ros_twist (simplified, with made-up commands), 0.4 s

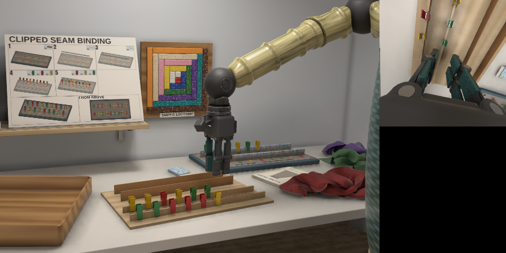R 643 112 877, 0 -1 -100, 100 -2 0, 28. Base. Camera -306 699 1200, 87 -46 -19, -46 -89 2

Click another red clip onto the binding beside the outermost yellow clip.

twist: {linear: {x: -0.125, y: 0.146, z: -0.040}, angular: {x: 0.00, y: 0.00, z: 0.00}}
gripper: {position: 0.028}
cmd_vel: {linear: {x: 0.000, y: 0.000}, angular: {z: 0.000}}
